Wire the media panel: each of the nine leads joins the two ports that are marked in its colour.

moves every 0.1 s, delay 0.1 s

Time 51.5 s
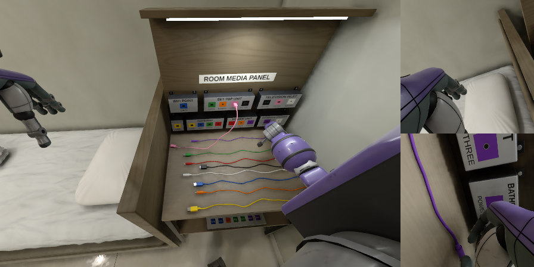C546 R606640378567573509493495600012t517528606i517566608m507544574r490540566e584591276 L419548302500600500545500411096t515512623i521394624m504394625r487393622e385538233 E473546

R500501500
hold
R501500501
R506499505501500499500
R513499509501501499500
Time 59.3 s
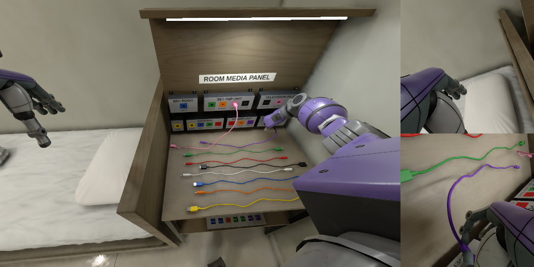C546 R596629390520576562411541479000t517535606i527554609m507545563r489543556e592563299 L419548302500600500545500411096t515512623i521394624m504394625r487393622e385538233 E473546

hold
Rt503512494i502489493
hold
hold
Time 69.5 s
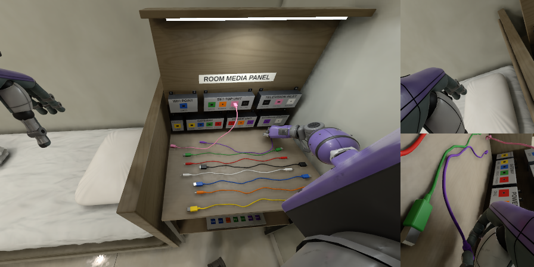C546 R599637381511571569401507509001t517535606i518557608m506544563r490542556e599574283 L419548302500600500545500411096t515512623i521394624m504394625r487393622e385538233 E473546

R497488502501493485500
R496488503501493486500
R497488505501493486500
R498489507500493486500
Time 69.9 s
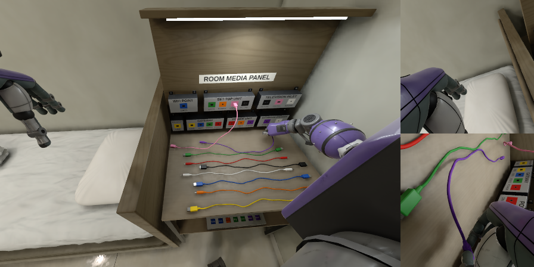C546 R597633382518568571403525500002t517535606i519557608m506545563r490543555e602569282 L419548302500600500545500411096t515512623i521394624m504394625r487393622e385538233 E473546

R498490509500494488500
R498493510500496491500
R498496511500497494500
R498498510500498496500
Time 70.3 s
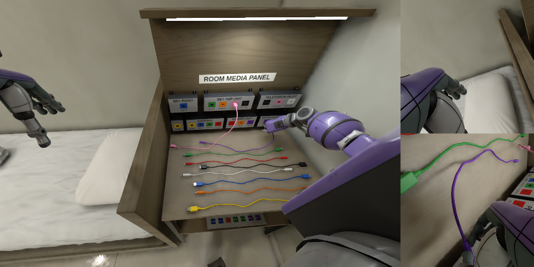C546 R597629386523564573409540493002t517535606i519557608m506545563r490543555e603565285 L419548302500600500545500411096t515512623i521394624m504394625r487393622e385538233 E473546

R499499506
R500500502
hold
hold
R499499501497500500500
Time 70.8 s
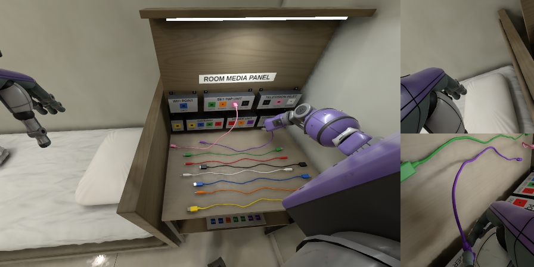C546 R597629388523564573410542492002t517535606i519557608m506545563r490543555e601565288 L419548302500600500545500411096t515512623i521394624m504394625r487393622e385538233 E473546

R499497502494499499500
R499497504
R500499503498500500500
hold
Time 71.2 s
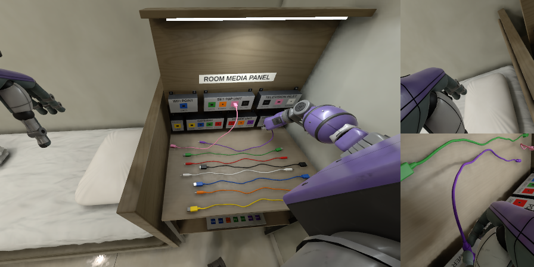C546 R596628389523567570410542489002t517535606i519557608m506545563r490543555e599564290 L419548302500600500545500411096t515512623i521394624m504394625r487393622e385538233 E473546

hold
hold
R500499501
R500499502
R500499503
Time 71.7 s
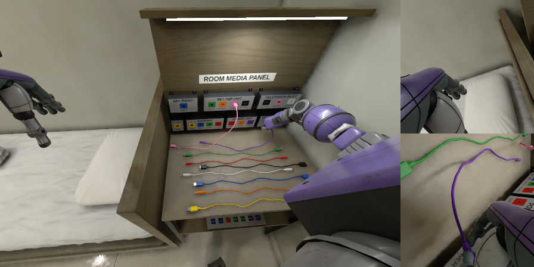C546 R596628390523568570410542489002t517535606i519557608m506545563r490543555e599565291 L419548302500600500545500411096t515512623i521394624m504394625r487393622e385538233 E473546

R500500503
R500500504
R499500503
R499500502
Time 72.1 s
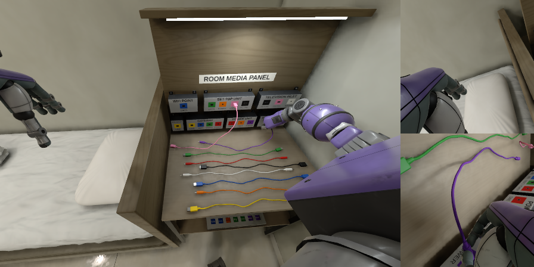C546 R596628391523568570410542489002t518535606i519557608m506545563r490543555e597565293 L419548302500600500545500411096t515512623i521394624m504394625r487393622e385538233 E473546

R500500502t500505498i501495497
Rt500506498i501494497
Rt500507497i501493496
Rt500510495i501491495r500500501
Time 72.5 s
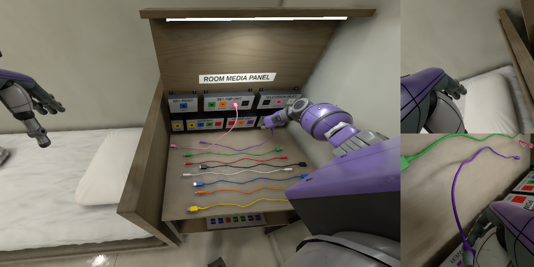C546 R596628391523568570410542489002t518535606i519557608m506545563r490543555e597565293 L419548302500600500545500411096t515512623i521394624m504394625r487393622e385538233 E473546

Rt501516491i503485491m500500501
R500500502t502520488i504482488
R500500504
R501500505t502520488i504481487
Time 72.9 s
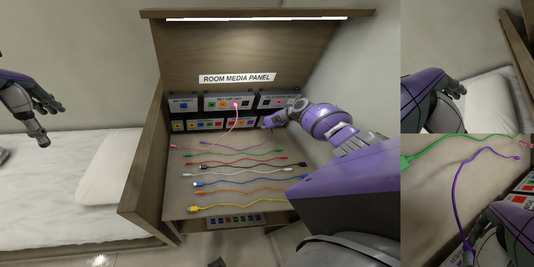C546 R596628391523568570410542489002t518535606i518557608m506545563r490543556e597565293 L419548302500600500545500411096t515512623i521394624m504394625r487393622e385538233 E473546

R501499505m500500499
R501499505
R500499506
hold
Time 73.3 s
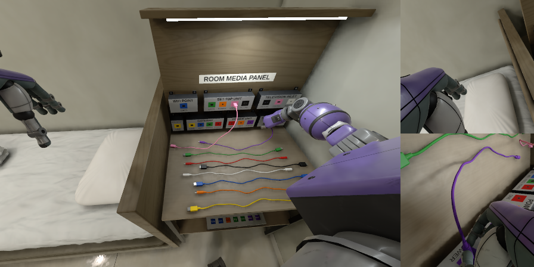C546 R596628392523568570410542489001t518535606i519558608m506545563r490543556e595565295 L419548302500600500545500411096t515512623i521394624m504394625r487393622e385538233 E473546

hold
R501500504
hold
hold
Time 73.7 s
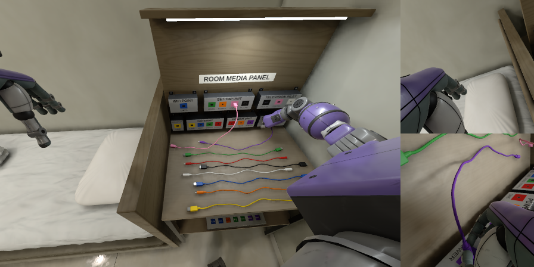C546 R596628393523568570410542489001t518535606i519558608m506545562r490543556e595565295 L419548302500600500545500411096t515512623i521394624m504394625r487393622e385538233 E473546

hold
R500499502
R500499500
R500499499500500500500
